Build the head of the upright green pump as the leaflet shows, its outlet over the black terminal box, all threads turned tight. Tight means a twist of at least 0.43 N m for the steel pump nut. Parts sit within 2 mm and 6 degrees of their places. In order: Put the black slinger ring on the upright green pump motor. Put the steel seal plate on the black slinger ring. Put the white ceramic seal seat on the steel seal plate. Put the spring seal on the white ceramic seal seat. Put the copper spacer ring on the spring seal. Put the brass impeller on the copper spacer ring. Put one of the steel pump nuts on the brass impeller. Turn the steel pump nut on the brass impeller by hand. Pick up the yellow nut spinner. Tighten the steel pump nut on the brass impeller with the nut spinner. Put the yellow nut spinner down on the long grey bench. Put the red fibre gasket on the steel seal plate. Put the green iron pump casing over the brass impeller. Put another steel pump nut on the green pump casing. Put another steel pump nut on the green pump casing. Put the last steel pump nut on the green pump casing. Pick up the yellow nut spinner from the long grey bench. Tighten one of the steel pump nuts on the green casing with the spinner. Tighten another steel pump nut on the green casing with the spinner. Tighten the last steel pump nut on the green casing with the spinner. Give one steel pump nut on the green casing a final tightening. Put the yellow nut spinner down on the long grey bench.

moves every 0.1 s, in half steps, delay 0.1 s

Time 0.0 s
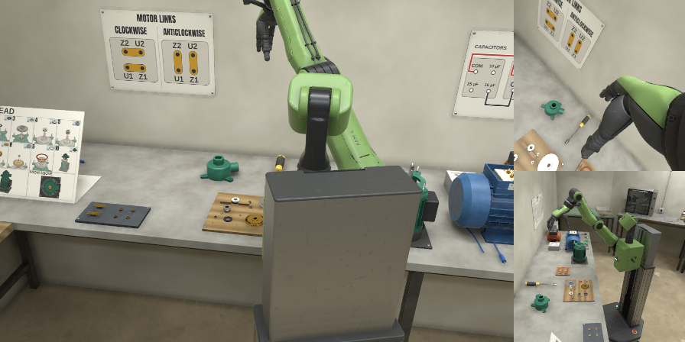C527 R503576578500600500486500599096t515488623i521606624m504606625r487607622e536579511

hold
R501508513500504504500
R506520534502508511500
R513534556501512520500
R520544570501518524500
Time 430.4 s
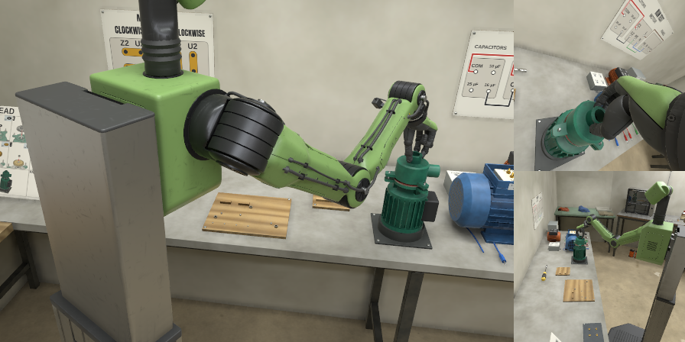C527 R607633527505600498574497567031t515523624i524569626m505569625r490543556e546620462

hold
hold
R497490497501500498500
hold
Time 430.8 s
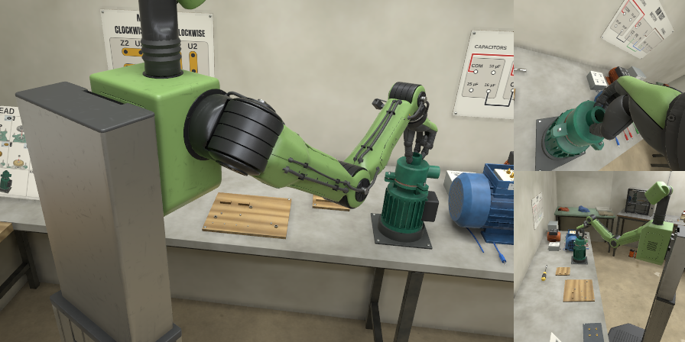C527 R607633527504600498575498567031t515523624i524569626m505569625r490543556e546620462

hold
R496492499
R496494499
hold
R497494497
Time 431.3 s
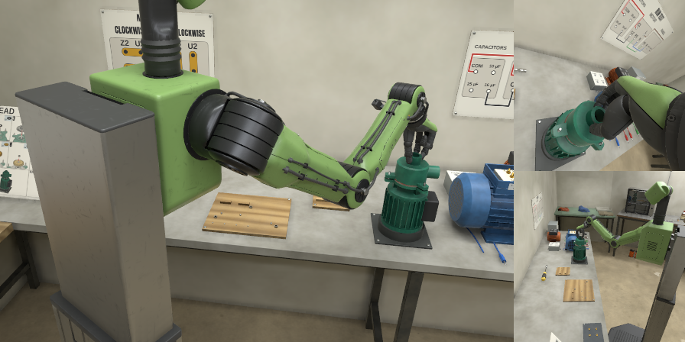C527 R607634527505600499574497567031t515523624i524569626m505569625r490543556e546621462

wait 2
R499500497t502521494i498488497m501489496
Rt500499500i500499500m500499500
Rt500499500i500502500m500501500
Rt500498500i500502500m499502500
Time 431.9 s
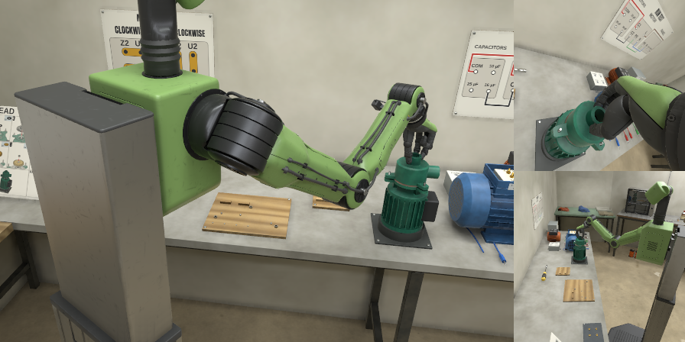C527 R607634527505600499574497567034t515522624i524570626m505571626r490543556e546621462

Rt500497500i500503500m500503500
Rt500493499i500507499m500507499r500499502
Rt500489500i499513499m501512500r500498506
Rt500492500i499509499m501508499r500497507
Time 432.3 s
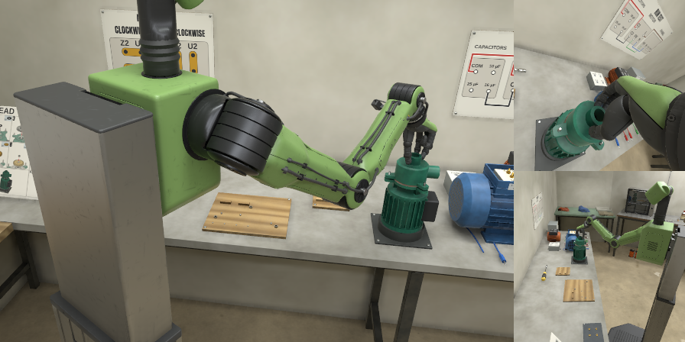C527 R607634527505600499574497567041t515518624i524574626m505574626r490543556e546621461

Rt500496500i500504500m501504500r500498506
Rr500500504
R498500499t500501500r500500503
hold
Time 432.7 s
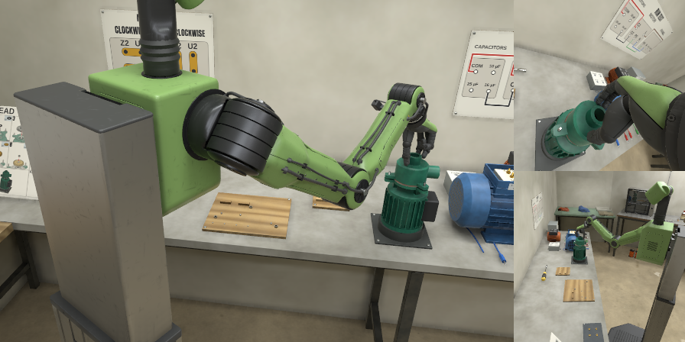C527 R607634527505600499575497567057t515511624i524583625m506583625r490540564e546621461

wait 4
R501502503
R501504503
hold
R500500500500500500500
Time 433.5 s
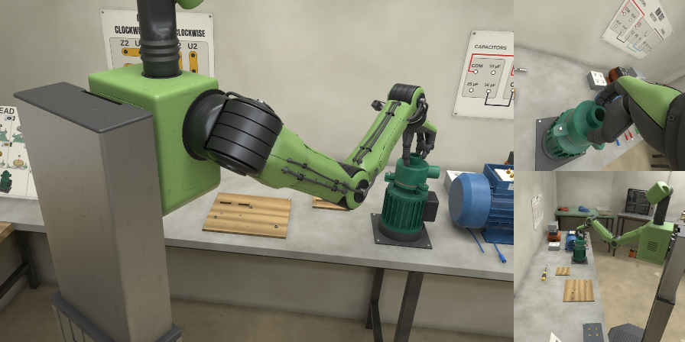C527 R607634527505600499574497567056t515512624i524582625m506583625r490540566e546621461

hold
R500494500
R500474500
R500454500503500499500
R494452498507500492500
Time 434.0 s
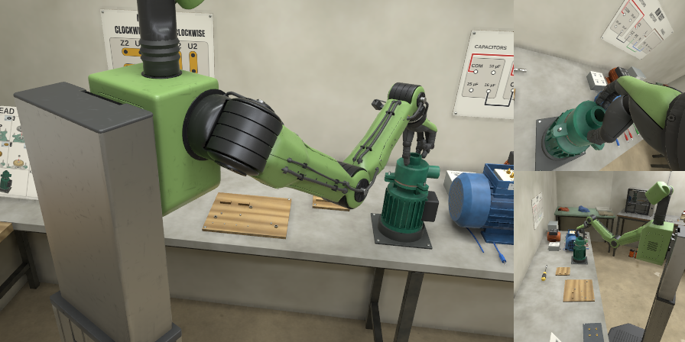C527 R607631527505600499575497567056t515512624i524582625m506583625r490540566e547619462

R487466495515498484500
R478486490519498479500
R472496485523498479500
R465498480523498479500
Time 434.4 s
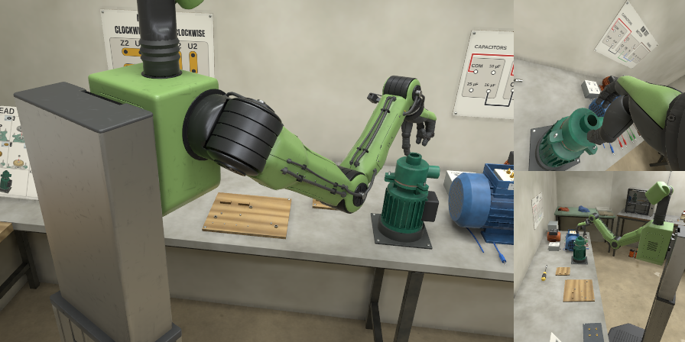C527 R604625526516598510572481566056t515512624i524582625m506583625r490540566e543628457

R459494478523496479500
R452488475526496478500
R447484471525496480500
R442480467525494480500
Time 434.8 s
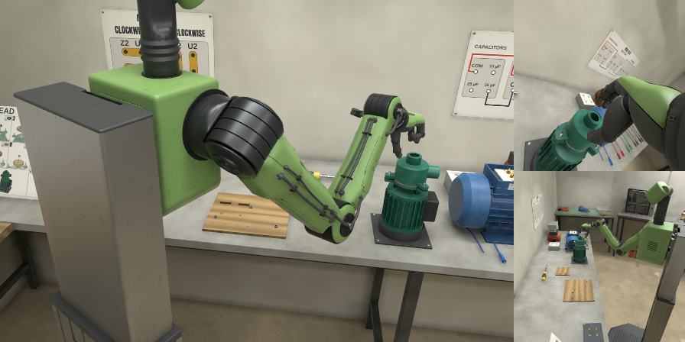C527 R597623522530592526567461563056t515512624i524582625m506583625r490540566e537638449

R439476464525494480500
R439474464522494483500
R446476467518496486500
R469486482511496494500
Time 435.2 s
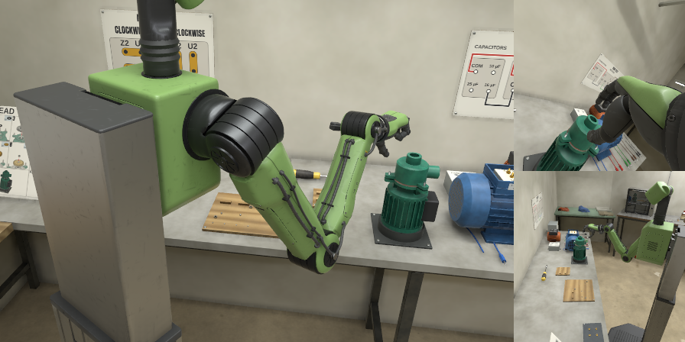C527 R586618515541581542558441557056t515512624i524582625m506583625r490540566e528648438

R489496496
R499500502500500500500
hold
R500500500
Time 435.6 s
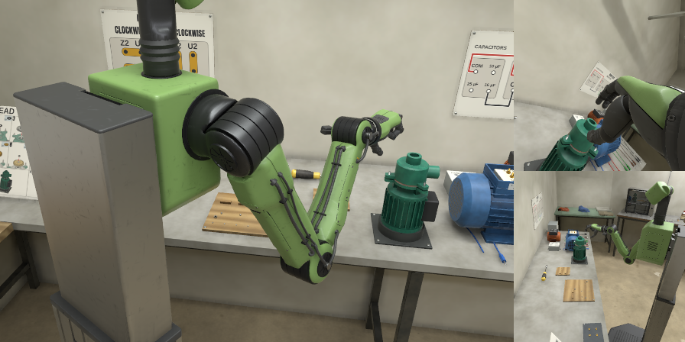C527 R582616513543577547555437555056t515512624i524582625m506583625r490540566e525650435

Rt501497501i499504501m500494498
Rt500489501i496512501m499478488
Rt500482500i494518499m499466469
Rt500481498i494517497m500470458
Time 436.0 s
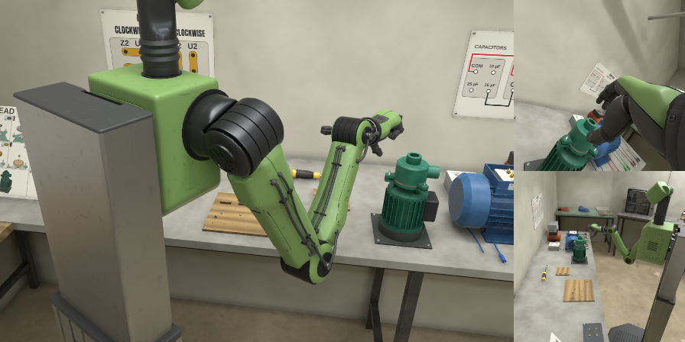C527 R582616513543577547555437555058t515507625i523588627m505573622r490540566e525650435

Ri495511498m501484467
Rm501496481
Rm501499492
Rt500499500
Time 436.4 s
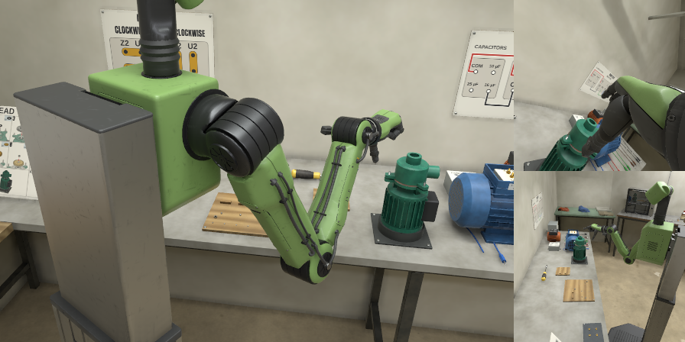C527 R582616513543577547555437555071t515489623i516606624m506544578r490540566e525650435

hold
Rm500500499 B500500508
B500500522
R499500504 B500500540
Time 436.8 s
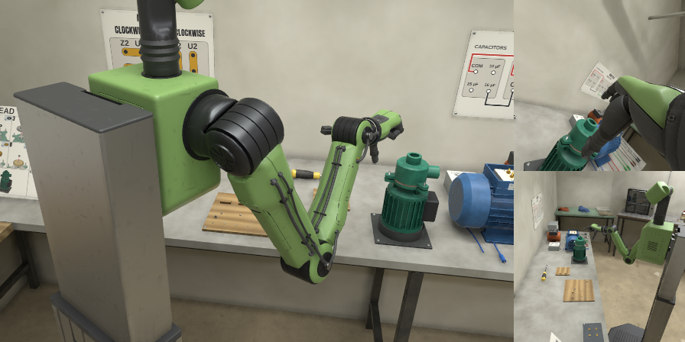C527 R581616514542577547555437555071t515488623i515604624m506543575r490540566e525650435

B500500554
R499500504500500500500 B500500564
R497500501 B500500571
B500500573
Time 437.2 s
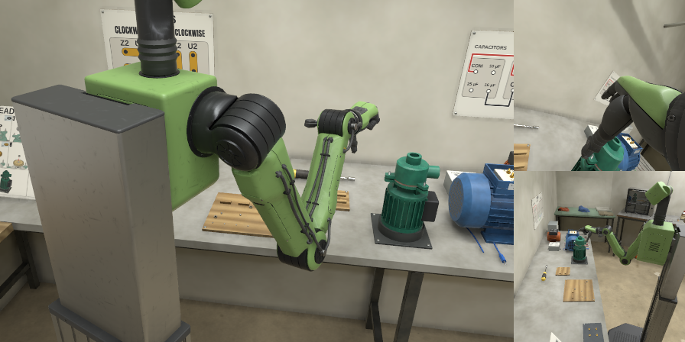C527 R568616532535577553546437562071t515488623i515604624m506543574r490540566e523650446

B500500573
B500500568
B500500559
B500500547
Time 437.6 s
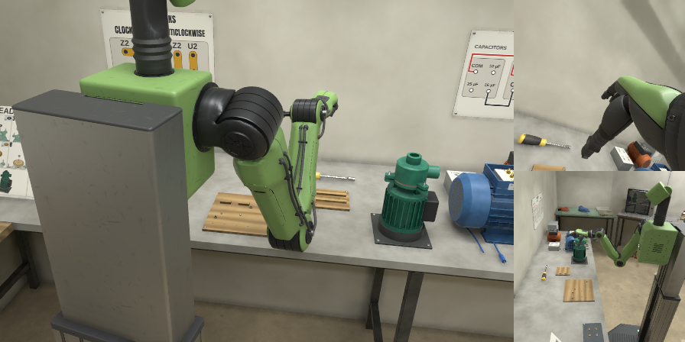C527 R543616554523577559532437570071t515488623i515604624m506543574r490540566e517650461

B500500533
R503500499 B500500517
R503500499 B495500506
B483500504
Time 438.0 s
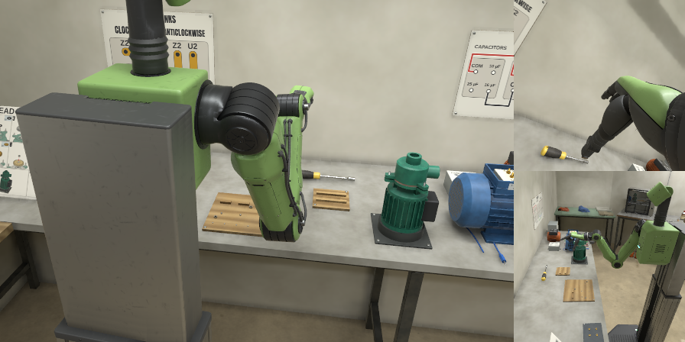C527 R529616564517577561525437573071t515488623i515604624m506543574r490540566e514650468

R500498496 B467500510
B453499515
B444499519
B441499519
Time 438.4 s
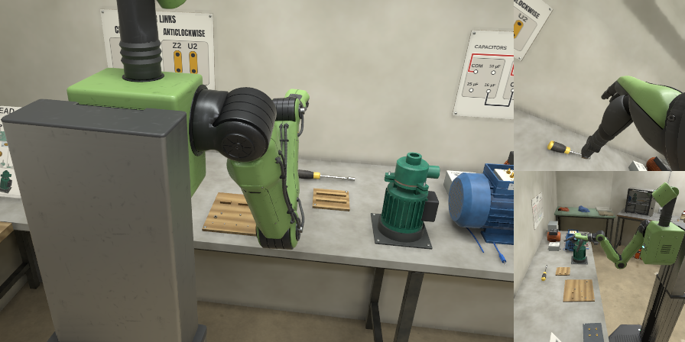C527 R522616552515577561522437574071t515488623i515604624m506543574r490540566e509650453

B443499519
B450499517
B460499513
B476500507
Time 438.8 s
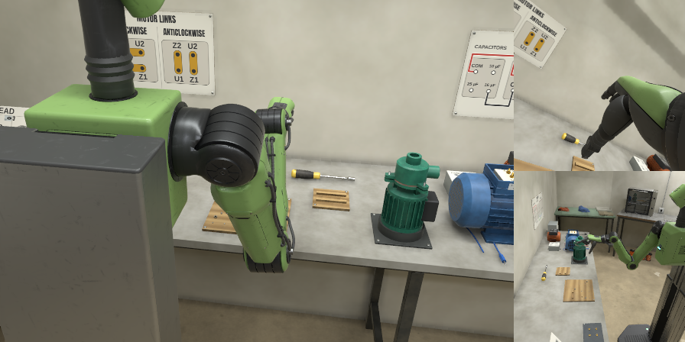C527 R512616534512577562519437575071t515488623i515604624m506543574r490540566e504650438

B491500502
hold
hold
hold
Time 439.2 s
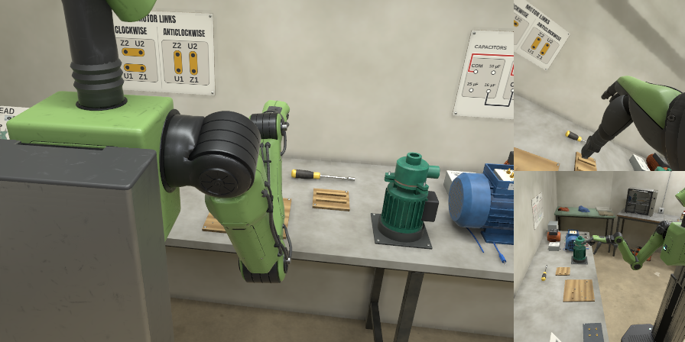C527 R510616529512577562518437575071t515488623i515604624m506543574r490540566e503650433

hold
hold
hold
hold
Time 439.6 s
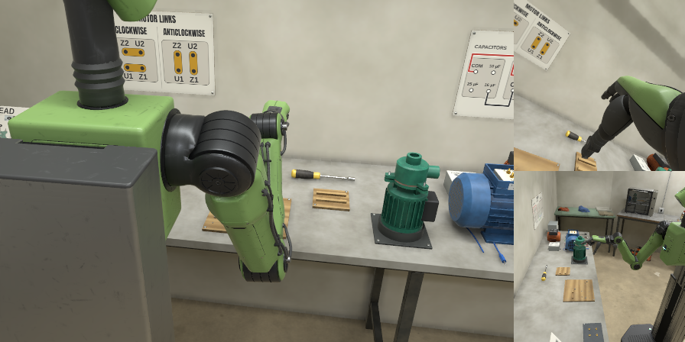C527 R509616529512577562518437575071t515488623i515604624m506543574r490540566e503650433

hold
hold
R505524504490502503500t500501500i499498500
R510554512481504505500t500509501i499490501
